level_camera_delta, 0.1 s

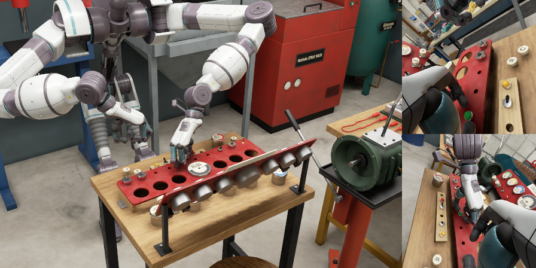R -215 825 1305, 0 100 0, 100 0 5, 15, tips 24 33 133, 26 83 136, 9 54 93. L -39 935 1349, 9 99 -9, 41 4 91, 17, tips 24 -32 133, 26 -83 135, 9 -55 88. Base. Camera 1806, 1 51 86, 100 -3 0

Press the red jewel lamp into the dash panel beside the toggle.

R500500500500500500499t500500499i500499499m500501500 L500500500500500500499t500499500i500500500m500500504 B500500500
